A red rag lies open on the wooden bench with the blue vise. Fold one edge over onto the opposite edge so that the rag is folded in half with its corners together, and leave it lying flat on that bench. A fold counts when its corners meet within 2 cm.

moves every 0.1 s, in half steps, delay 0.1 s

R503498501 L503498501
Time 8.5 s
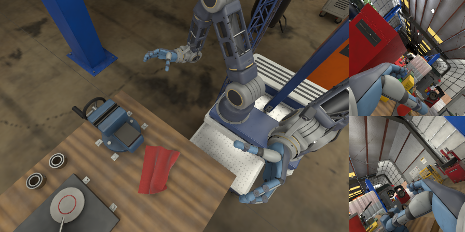C563 R485648389459488409413474542081t513490603i518589604m503590605r489590602e538585406 L534591268402483498497501600081t513510603i518411604m503411605r489410602e641565330

Lm500501500
Li498500500m500516499r500509501
Li496500500m500537488r500536496
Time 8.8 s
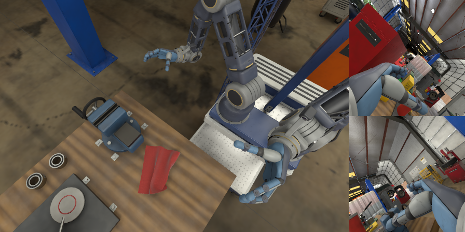C563 R485648389459488409413474542081t513490603i518589604m503590605r489590602e538585406 L534591268402483498497501600081t513510603i517411604m503415605r489412602e641565330

Li496500500m501547468r502554473
Li497500500m502535463r502544457
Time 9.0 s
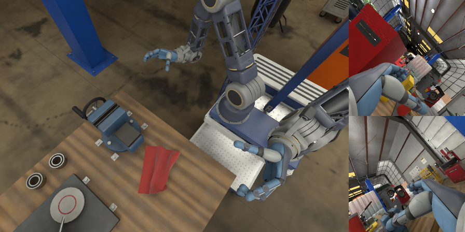C563 R485648389459488409413474542081t513490603i518589604m503590605r489590602e538585406 L534591268402483498497501600068t513510603i514411604m504448593r489447597e641565330

Lr502521462
hold
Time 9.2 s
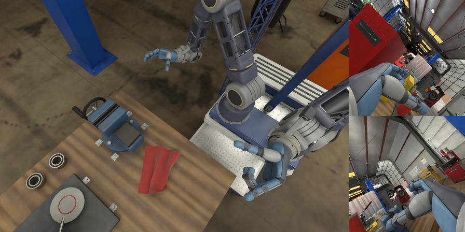C563 R485648389459488409413474542081t513490603i518589604m503590605r489590602e538585406 L534591268402483498497501600061t513510603i513411604m505462572r491466570e641565330

Lm500501494
Lm500500496r500499496
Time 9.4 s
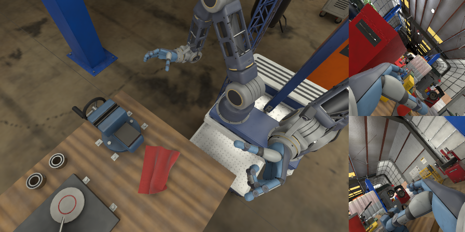C563 R485648389459488409413474542081t513490603i518589604m503590605r489590602e538585406 L534591268402483498497501600061t513510603i513411604m505463566r491467559e641565330

Rm500499500 Lm500500497
Ri498500500m500484499r500491501
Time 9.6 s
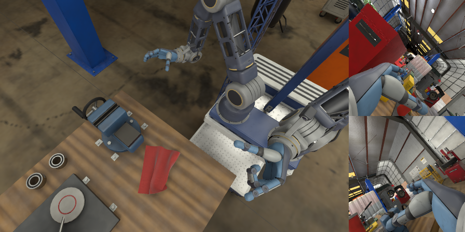C563 R485648389459488409413474542081t513490603i518589604m503589605r489590602e538585406 L534591268402483498497501600061t513511603i513411604m505463563r491467557e641565330

Ri496500500m500463488r500464495 Lr500500499
Ri496500500m501453468r502446473
